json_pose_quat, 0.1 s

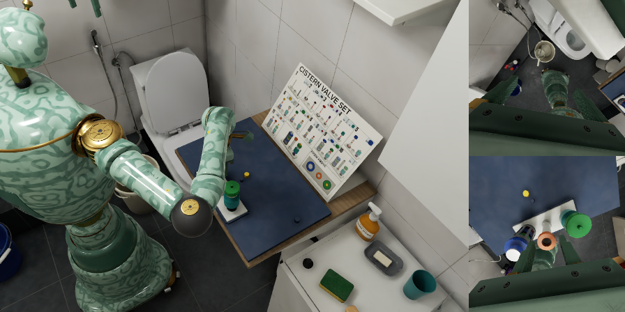R 256 -453 178, 0 -1 -100, -65 -76 0, 47. L 478 246 392, 0 0 -100, 0 -100 0, 110. Base. Camera -319 -826 1115, 53 30 -79, 50 -87 1
{"right": {"position": [0.256, -0.453, 0.178], "rotation": [0.002, 0.939, -0.343, 0.003], "gripper": 0.047}, "left": {"position": [0.478, 0.246, 0.392], "rotation": [0.001, 1.000, 0.000, 0.001], "gripper": 0.110}, "base": [0.000, 0.000, 0.000]}

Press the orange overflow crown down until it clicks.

{"right": {"position": [0.256, -0.452, 0.180]}}
